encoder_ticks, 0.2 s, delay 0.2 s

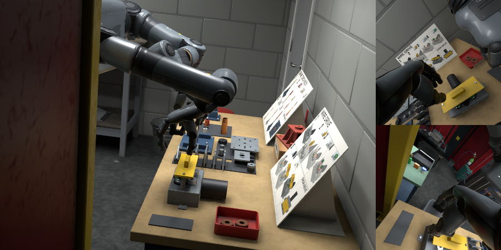R joints 74 62 -85 64 -72 111 14, 515 -309 1056, -1 1 -100, -100 -4 1, 57, tips 16 10 124, 27 84 124, 6 83 124, -13 40 67. L joints 71 14 -74 102 35 -105 106, 490 -143 1080, 0 -1 -100, -98 -21 0, 25, tips 17 -26 124, 25 -67 125, 6 -68 125, -13 -41 67. Torso joints 773. Base. Camera 928 -1528 1534, -29 91 -30, 94 33 10
2891,2750,1085,2776,1229,3310,2203,57,16,10,124,27,84,124,6,83,124,-13,40,67,2851,2204,1204,3211,2448,856,3256,25,17,-26,124,25,-67,125,6,-68,125,-13,-41,67,773,0,0,2048

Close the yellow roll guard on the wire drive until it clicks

done
